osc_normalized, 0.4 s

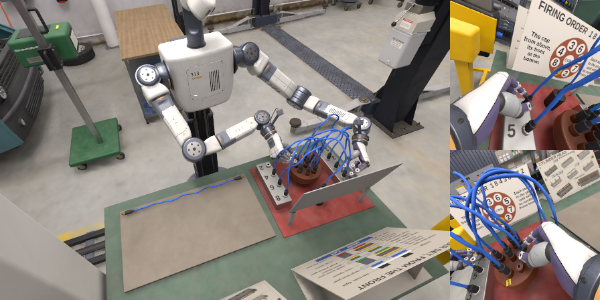R 516 225 128, 57 63 -53, 75 -66 3, 1, tips 18 36 124, 16 59 126, 7 45 63, -10 43 56, -22 42 51. L 640 397 87, 8 -84 -53, -100 -8 -2, 2, tips 17 -35 124, 16 -59 126, 7 -45 63, -10 -43 56, -22 -42 51. Base. Camera 1010 -290 902, -63 26 -73, 41 91 -4

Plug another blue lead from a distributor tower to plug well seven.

[-0.008, 0.012, -0.043, 0.000, 0.000, 0.000, 1.00, -0.006, -0.003, 0.000, 0.000, 0.000, 0.000, 0.000, 0.000, 0.000, 0.002, -0.002, -0.006, 0.000, 0.000, 0.000, -0.008, 0.000, -0.042, 0.000, 0.000, 0.000, 1.00, 0.010, -0.072, -0.059, 0.018, 0.075, -0.071, 0.000, 0.000, 0.000, 0.000, 0.000, 0.000, 0.000, 0.000, 0.000, 0.000, 0.000, 0.000]
